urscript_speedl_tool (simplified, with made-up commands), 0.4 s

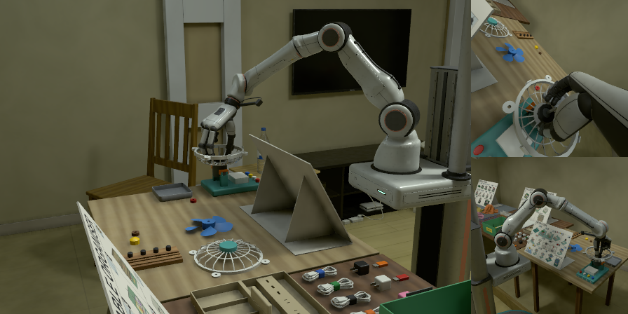R -68 484 1854, -2 100 1, -77 -1 -64, 59, tips 22 26 177, 34 106 178, 9 106 178, -14 57 94, -30 56 84. Base. Camera 631, 0 26 97, 100 1 0

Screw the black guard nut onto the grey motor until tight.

speedl(in_tool([-0.002, 0.000, 0.000, -0.01, 0.00, -1.29]), a=5)
rq_move(145)
set_thumb([0.000, 0.000, 0.000])
set_index([0.000, 0.000, 0.000])
set_middle([0.000, 0.000, 0.000])
set_ring([0.000, 0.000, 0.000])
set_little([0.000, 0.000, 0.000])
set_base([0.000, 0.000, 0.000])
